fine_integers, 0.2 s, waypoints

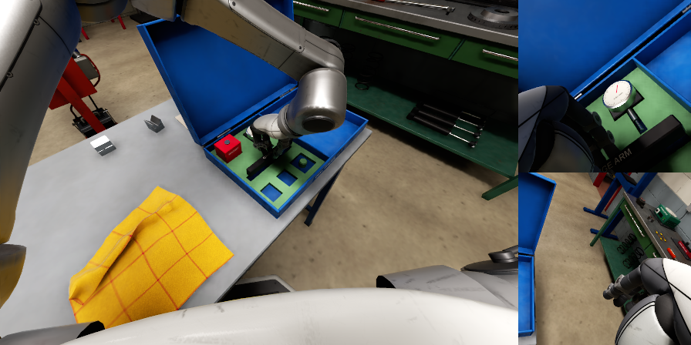R 467 -487 1218, 0 0 -100, 100 0 0, 104, tips 9 -10 133, 25 112 135, 7 113 135, -11 113 131. L 476 -91 876, -2 2 -100, -80 -60 0, 11, tips 16 -34 134, 26 -61 135, 7 -61 135, -11 -47 60. Base. Head -8 54. Camera 127 -13 1271, 58 -8 -81, -14 -99 0
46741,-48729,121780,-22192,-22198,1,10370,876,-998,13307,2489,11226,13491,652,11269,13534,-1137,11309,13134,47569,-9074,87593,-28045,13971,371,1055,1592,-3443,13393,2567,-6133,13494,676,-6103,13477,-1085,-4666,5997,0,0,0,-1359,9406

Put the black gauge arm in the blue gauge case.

46735,-48707,121790,-22193,-22198,0,10370,876,-993,13308,2491,11221,13493,655,11266,13535,-1140,11305,13136,47599,-9089,87189,-28015,13928,515,0,1492,-6043,12393,2295,-4919,12990,570,-4700,12766,-1083,-4654,6026,-5,-24,-2,-1384,9388
